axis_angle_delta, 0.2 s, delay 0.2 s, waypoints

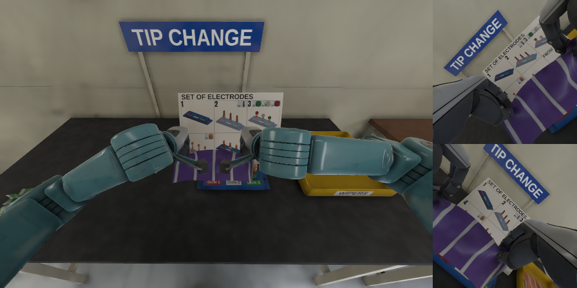R 464 -84 205, 24 0 -97, 97 0 24, 0, tips 16 41 123, 21 55 125, 4 53 124. L 464 92 204, 24 0 -97, -97 0 -24, 0, tips 16 -40 123, 21 -53 125, 4 -55 124. Base. Head 0 43. Camera 155 0 536, 73 0 -68, 0 -100 0

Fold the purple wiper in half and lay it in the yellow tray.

right position: 0.0 0.0 -0.1; rotation: -0.05 0.99 -0.16 0.7; thumb: 0.1 0.8 -0.3; index: 0.0 -0.6 -0.3; middle: 0.0 -0.1 0.0
left position: 0.1 0.0 0.0; thumb: 0.0 -0.9 -0.3; index: -0.1 0.6 -0.3; middle: 0.0 0.2 -0.1
base: 0.0 -13.0 0.5
